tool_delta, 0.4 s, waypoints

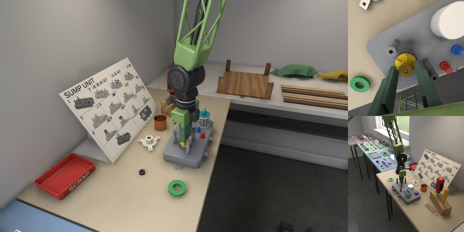R 34 470 590, 0 100 0, 52 0 85, 32. Camera 546, -1 53 85, 100 2 0

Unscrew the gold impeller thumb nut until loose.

R500500500500500575500
